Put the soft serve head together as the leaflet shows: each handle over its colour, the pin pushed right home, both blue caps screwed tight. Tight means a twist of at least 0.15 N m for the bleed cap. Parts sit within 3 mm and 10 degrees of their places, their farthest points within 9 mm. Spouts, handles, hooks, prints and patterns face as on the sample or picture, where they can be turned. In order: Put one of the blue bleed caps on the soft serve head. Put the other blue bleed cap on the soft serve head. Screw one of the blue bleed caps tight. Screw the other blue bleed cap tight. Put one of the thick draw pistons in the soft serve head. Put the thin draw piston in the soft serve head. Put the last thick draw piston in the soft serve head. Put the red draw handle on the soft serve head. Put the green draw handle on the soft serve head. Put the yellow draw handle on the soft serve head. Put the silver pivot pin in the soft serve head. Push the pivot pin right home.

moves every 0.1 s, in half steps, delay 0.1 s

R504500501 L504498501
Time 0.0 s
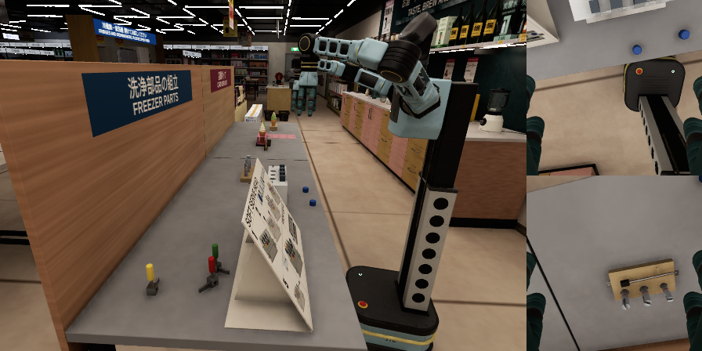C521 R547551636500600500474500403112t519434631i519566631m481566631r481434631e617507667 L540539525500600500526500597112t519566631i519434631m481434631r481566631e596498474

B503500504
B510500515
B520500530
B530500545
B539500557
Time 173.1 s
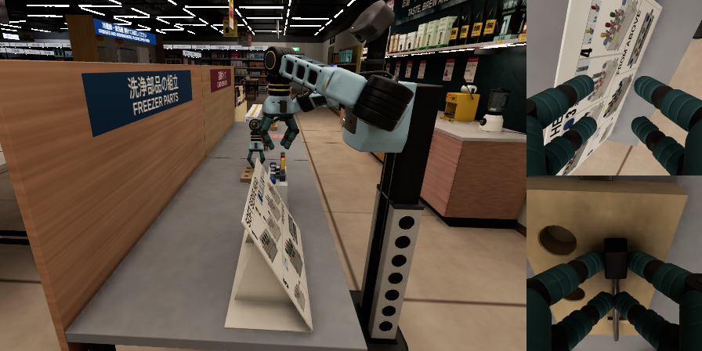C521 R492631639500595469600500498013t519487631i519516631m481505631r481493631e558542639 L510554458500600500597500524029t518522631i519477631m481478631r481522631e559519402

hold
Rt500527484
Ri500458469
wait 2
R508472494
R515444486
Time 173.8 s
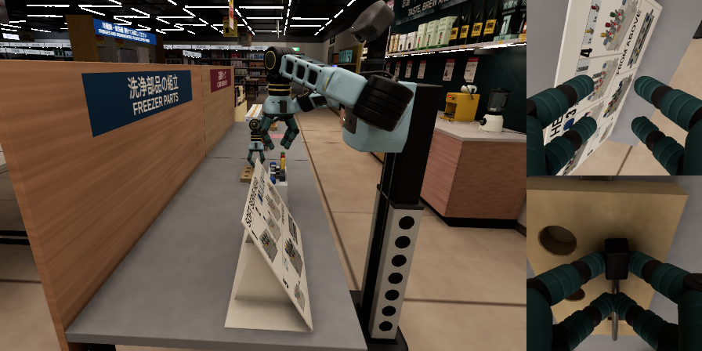C521 R493630639500595469600500498010t519489630i519515631m481504630r481495630e558542639 L510554458500600500597500524029t518522631i519477631m481478631r481522631e559519402

R543418464498500499500
R572408441
R595404419496502499500
R605404408496502501500
R606408400494502500500
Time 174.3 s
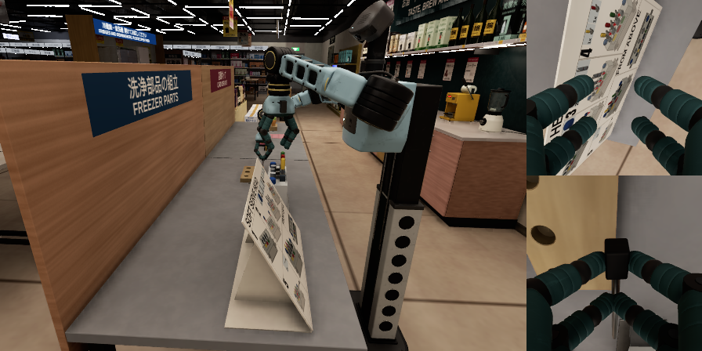C521 R504614629499595469600500498010t519489630i519515631m481504630r481495630e573534647 L510554458500600500597500524029t518522631i519477631m481478631r481522631e559519402

R601416390
R583432375494502498500
R565450366494502498500
R543476375
R524496398
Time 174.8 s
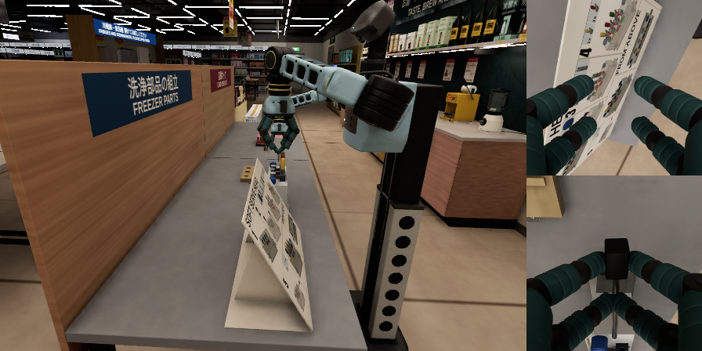C521 R522599605498594466600501496010t519489630i519515631m481504630r481495630e593532650 L510554458500600500597500524029t518522631i519477631m481478631r481522631e559519402

R511506434
R505504468496500499500
hold
hold
hold
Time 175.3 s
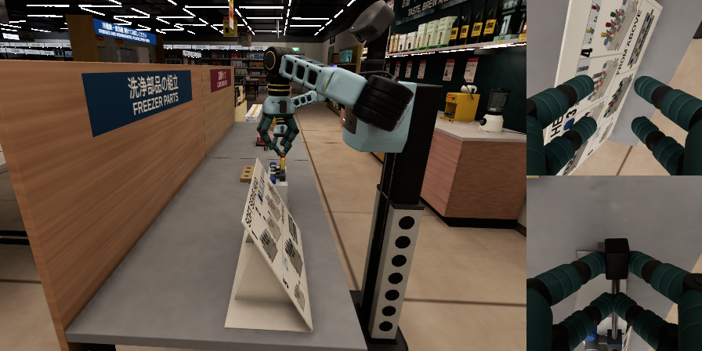C521 R524599594499594465600500495010t519489630i519515631m481504630r481495630e590532650 L510554458500600500597500524029t518522631i519477631m481478631r481522631e559519402

hold
R501502498
R502506494502500501500
R503508492504500501500t500526485i500458468
R501504490
R502502488
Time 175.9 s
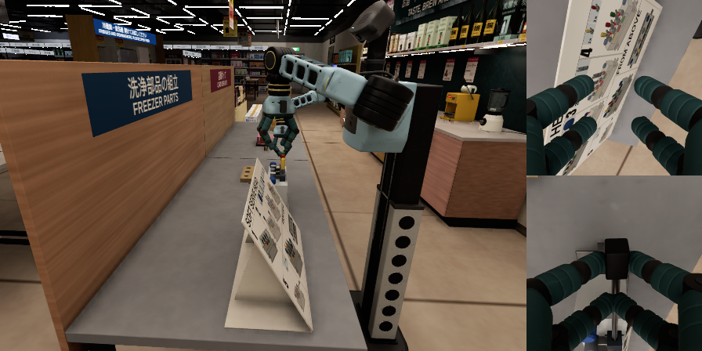C521 R524600593498594465600500495010t519489630i519515631m481504630r481495630e589532650 L510554458500600500597500524029t518522631i519477631m481478631r481522631e559519402

R502500488502500501500
R502498488
R500498487
R500498487
R500500487
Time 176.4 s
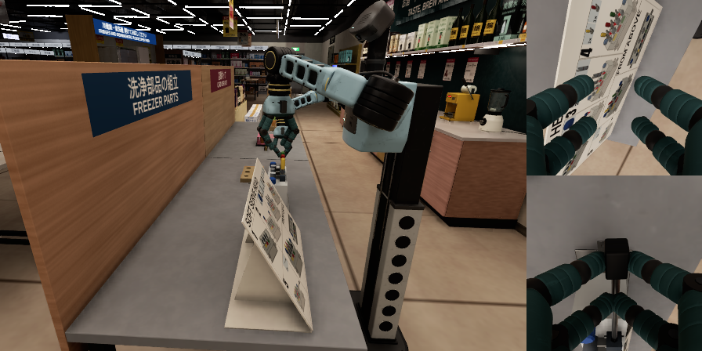C521 R524601591498594467600500496010t519489630i519515631m481504630r481495630e588532650 L510554458500600500597500524029t518522631i519477631m481478631r481522631e559519402

R502500488
R502498488
R501498490
hold
hold
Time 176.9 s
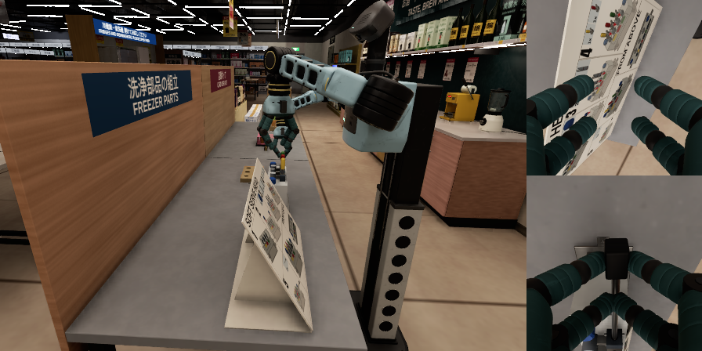C521 R523601589498594467600500495010t519489630i519515631m481504630r481495630e586532649 L510554458500600500597500524029t518522631i519477631m481478631r481522631e559519402

hold
R502500484
R501500468
R499498455
R499498451e458494493
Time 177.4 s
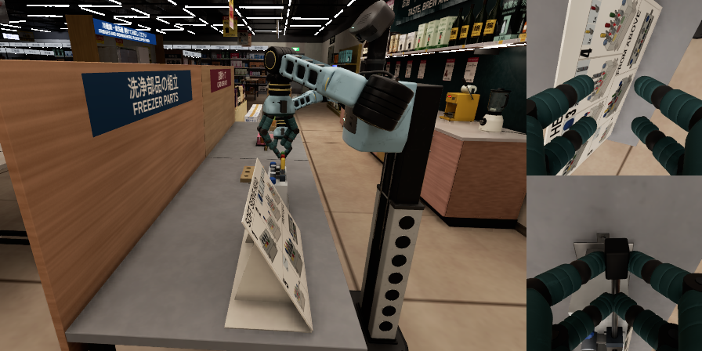C521 R523601586498594467600500496010t519489630i519515631m481504630r481495630e585532649 L510554458500600500597500524029t518522631i519477631m481478631r481522631e559519402

R499498449
R499498449
R499498449
R499498449
R499498451
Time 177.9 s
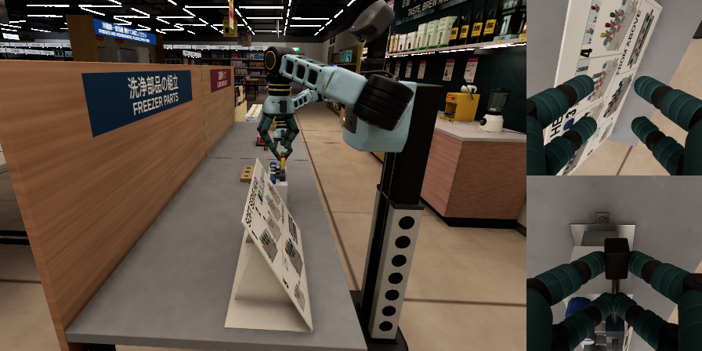C521 R523601576498594467600500496010t519489630i519515631m481504630r481495630e577531648 L510554458500600500597500524029t518522631i519477631m481478631r481522631e559519402

R499498451
R499498451t500525486i500458467
R499500455
R501500468
hold
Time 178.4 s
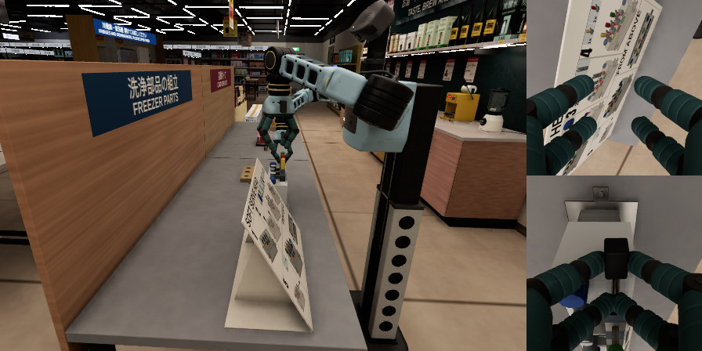C521 R522601567498594467600500496010t519489630i519514630m481504630r481495630e568531645 L510554458500600500597500524029t518522631i519477631m481478631r481522631e559519402

hold
hold
hold
Rt500514494i500475487m500479487r500522487
R501500503t500501500i500501500m500499500r500499500
R503498510t500498500i500502500m500502500r500498500
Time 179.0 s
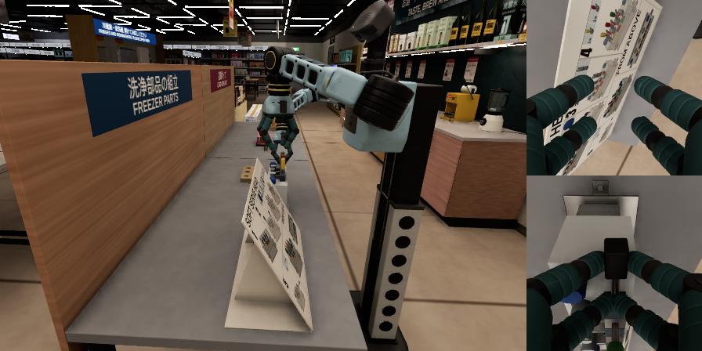C521 R522601565498594467600500496011t519488630i519515630m481504630r481494630e567531644 L510554458500600500597500524029t518522631i519477631m481478631r481522631e559519402

R503496520t500496500i500504500m500504500r500496500
R508492537502500501500t500492500i500506500m500513500r500490500
R512488549t500492500i500507500m500513500r500489500
R522490557504500499500t500496500i500503500
R530496558504502499500i500499500
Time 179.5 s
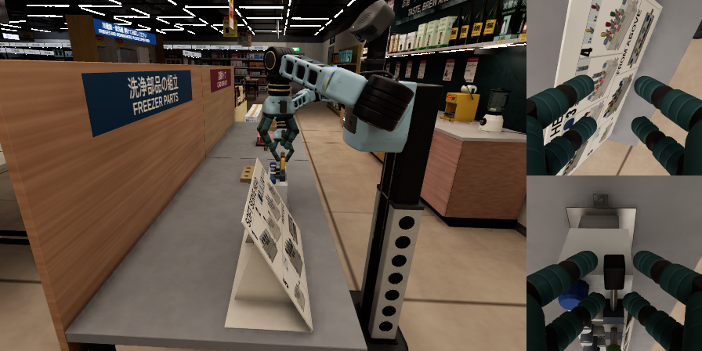C521 R523599571498594467600501495027t519479630i519523631m481516631r481483631e572531646 L510554457500600500597500524029t518522631i519477631m481478631r481522631e559519402

R533510556505502498500m500503500
R530522547504502499500r500498500
R521526524
R510524501
R504516484503500499500
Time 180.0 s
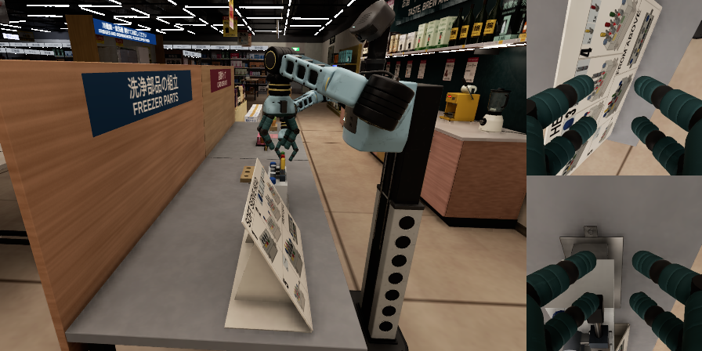C521 R528602581498595470600500494025t519479630i519521631m481520631r481480631e583532649 L510554458500600500597500524029t518522631i519477631m481478631r481522631e559519402

R500508477
R499502474
R499500472t500500501r500500501
R500498470
R501498468e467494492
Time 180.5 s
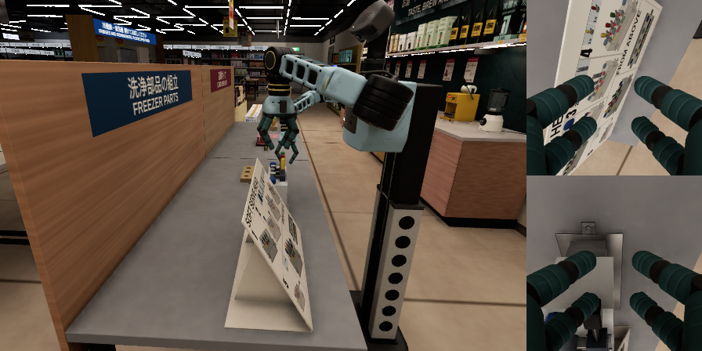C521 R528604576498596471600500494025t519479631i519521631m481520631r481480631e579533648 L510554458500600500597500524029t518522631i519477631m481478631r481522631e559519402

R501498468
R501498468
R501500468
R501500468
R499500472
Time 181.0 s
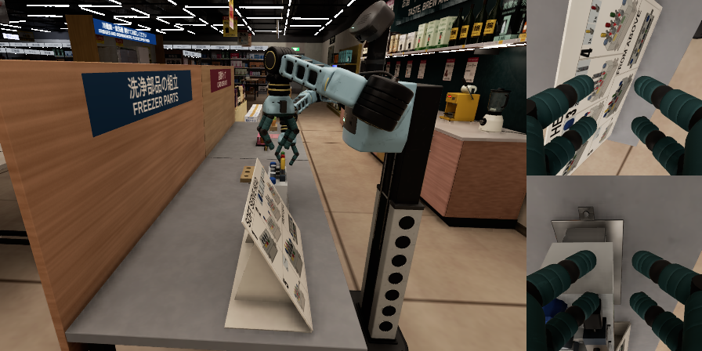C521 R528604570498596471600500494025t519479631i519521631m481520631r481480631e573532646 L510554458500600500597500524029t518522631i519477631m481478631r481522631e559519402

R500498477
hold
R502498488
hold
hold
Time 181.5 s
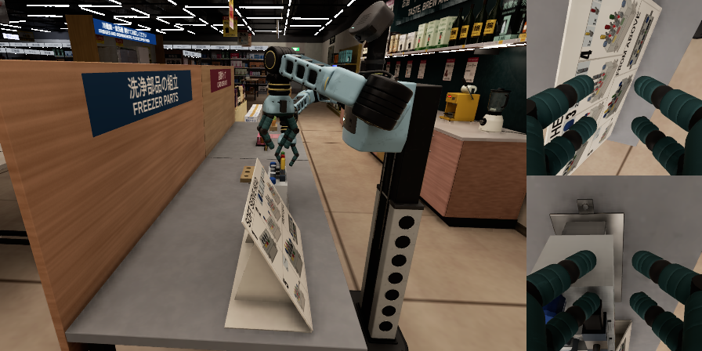C521 R527604568498596471600500493025t519479631i519521631m481520631r481480631e569532645 L510554458500600500597500524029t518522631i519477631m481478631r481522631e559519402

R504498508t500494499i500505500m500506500r500492500
R504494529t500490499i500510500m500510500r500486500
R505476551t500491500r500484500
R508456562r500493500
R508436562r500499500
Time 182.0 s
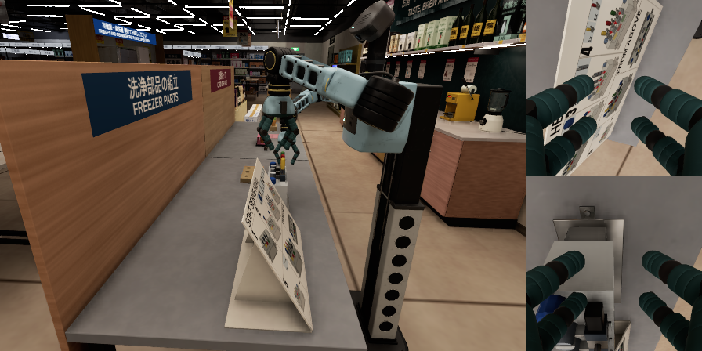C521 R528602573498596471600500494043t519470631i519529631m481529631r481468631e574532647 L510554457500600500597500524029t518522631i519477631m481478631r481522631e559519402

R506428555r500502500
R505428546r500502500
R504438536
R503458522
R502478511
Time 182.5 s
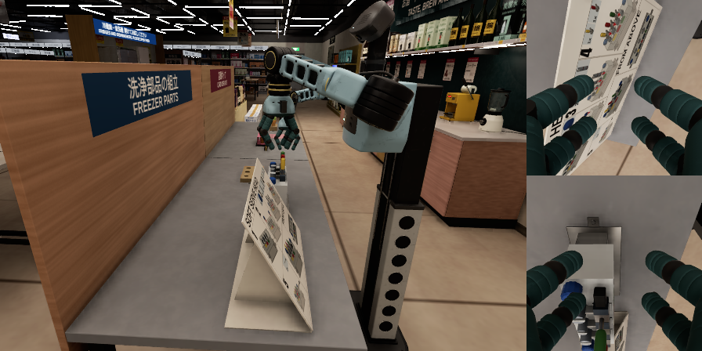C521 R529588583498596470600500494045t519469631i519531631m481530631r481469631e587530650 L510554458500600500597500524029t518522631i519477631m481478631r481522631e559519402

hold
hold
hold
hold
hold
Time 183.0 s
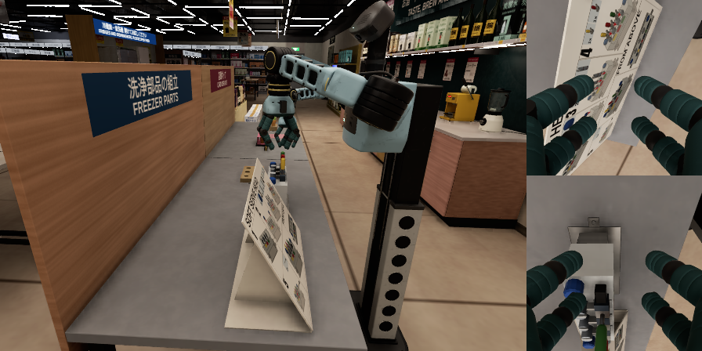C521 R528587584498596471600500494045t519469631i519531631m481530631r481469631e588530650 L510554458500600500597500524029t518522631i519477631m481478631r481522631e559519402

hold
hold
hold
hold
hold
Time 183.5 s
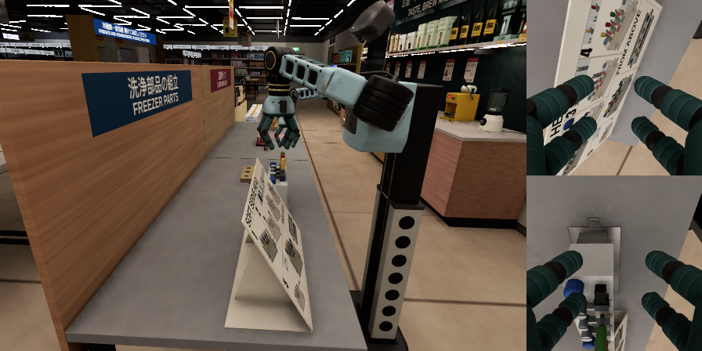C521 R529587584498596471600500494045t519469631i519531631m481530631r481469631e588530650 L510554458500600500597500524029t518522631i519477631m481478631r481522631e559519402

done
